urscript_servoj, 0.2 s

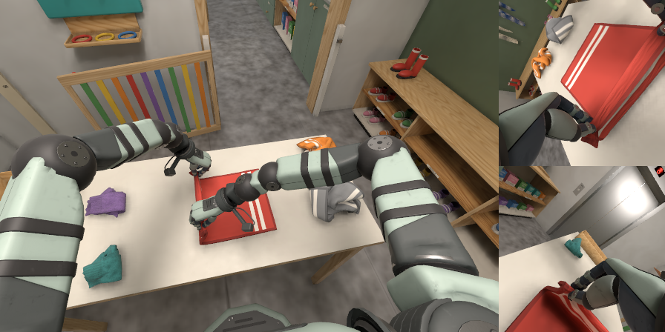R joints 86 24 65 100 12 -8 -107, 409 81 79, -1 29 -96, -2 96 29, 0, tips 13 29 105, 19 42 106, 7 42 106, -11 38 102. L joints 103 5 33 61 15 -36 -99, 599 80 77, 11 28 -95, -4 96 28, 0, tips 14 -30 105, 18 -43 106, 7 -41 105, -10 -38 102. Torso joints 747. Base. Head -10 52. Camera 130 -12 693, 60 -11 -79, -17 -99 0
servoj([1.4966, 0.4145, 1.1277, 1.7475, 0.2154, -0.1318, -1.8617]) # right
rq_move(254) # right
set_thumb([0.013, 0.029, 0.105]) # right
set_index([0.019, 0.042, 0.106]) # right
set_middle([0.007, 0.042, 0.106]) # right
set_ring([-0.011, 0.038, 0.102]) # right
servoj([1.8000, 0.0827, 0.5673, 1.0595, 0.2650, -0.6229, -1.7321]) # left
rq_move(255) # left
set_thumb([0.014, -0.030, 0.105]) # left
set_index([0.018, -0.043, 0.106]) # left
set_middle([0.007, -0.041, 0.105]) # left
set_ring([-0.010, -0.038, 0.102]) # left
set_torso([0.747])
set_base([0.000, 0.000, 0.0000])
set_head([-0.1733, 0.9084])

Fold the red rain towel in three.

servoj([1.4734, 0.4855, 1.1143, 1.7636, 0.1562, -0.1787, -1.9099]) # right
rq_move(255) # right
set_thumb([0.016, 0.062, 0.089]) # right
set_index([0.015, 0.023, 0.096]) # right
set_middle([0.004, 0.033, 0.101]) # right
set_ring([-0.011, 0.039, 0.102]) # right
servoj([1.8068, 0.0096, 0.5543, 1.0490, 0.3054, -0.5873, -1.6966]) # left
set_thumb([0.017, -0.064, 0.088]) # left
set_index([0.016, -0.024, 0.097]) # left
set_middle([0.004, -0.032, 0.101]) # left
set_head([-0.1716, 0.9089])
